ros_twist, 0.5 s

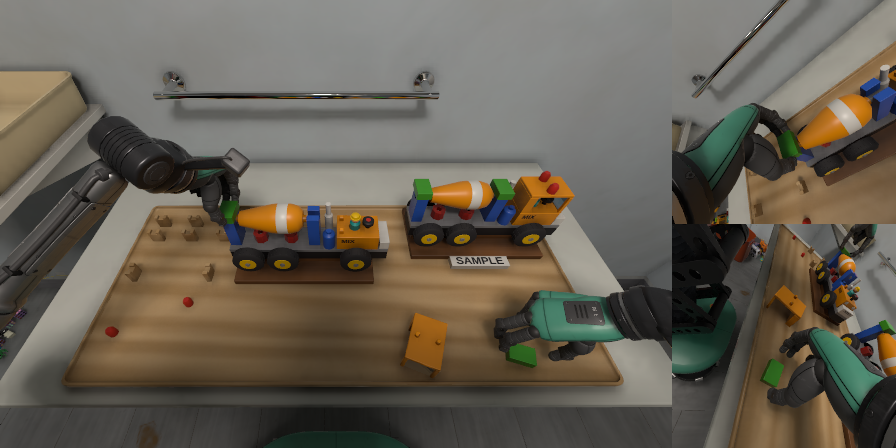R 294 -315 790, -1 -1 -100, 29 96 -1, 61, tips 15 9 124, 24 84 126, 6 85 125, -10 40 66, -22 39 59. L 500 197 899, -2 -1 -100, -100 3 2, 37, tips 14 -21 124, 23 -73 125, 6 -73 125, -10 -43 56, -22 -42 51. Base. Head 0 43. Camera 135 0 1293, 64 0 -77, 0 -100 0

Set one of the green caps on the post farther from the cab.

right_twist: {linear: {x: 0.000, y: 0.000, z: 0.000}, angular: {x: 0.00, y: 0.00, z: 0.00}}
right_gripper: {position: 0.061}
right_thumb: {thumb_x: 0.000, thumb_y: 0.000, thumb_z: 0.000}
right_index: {index_x: 0.000, index_y: 0.000, index_z: 0.000}
right_middle: {middle_x: 0.000, middle_y: 0.000, middle_z: 0.000}
right_ring: {ring_x: 0.000, ring_y: 0.000, ring_z: 0.000}
right_little: {little_x: 0.000, little_y: 0.000, little_z: 0.000}
left_twist: {linear: {x: 0.001, y: -0.001, z: -0.007}, angular: {x: 0.00, y: 0.00, z: 0.00}}
left_gripper: {position: 0.022}
left_thumb: {thumb_x: -0.003, thumb_y: 0.022, thumb_z: 0.010}
left_index: {index_x: 0.001, index_y: -0.013, index_z: 0.004}
left_middle: {middle_x: 0.001, middle_y: -0.011, middle_z: 0.005}
left_ring: {ring_x: 0.000, ring_y: 0.000, ring_z: 0.000}
left_little: {little_x: 0.000, little_y: 0.000, little_z: 0.000}
cmd_vel: {linear: {x: 0.000, y: 0.000}, angular: {z: 0.000}}
head: {pan: 0.00, tilt: 0.00}
